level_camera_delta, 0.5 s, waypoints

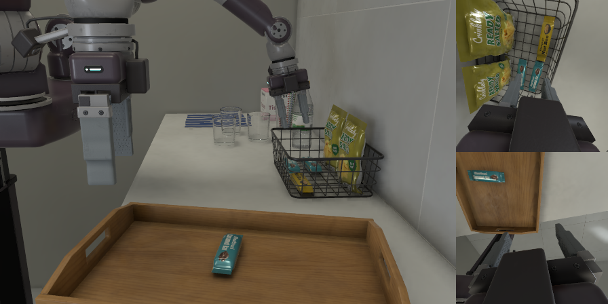R -135 145 463, 0 100 0, 5 0 -100, 94. L 169 220 1026, 22 97 -7, -98 21 -6, 44. Camera 369, 0 28 96, 100 0 0

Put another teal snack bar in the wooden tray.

R500500500500500500500 L541565552503496500500
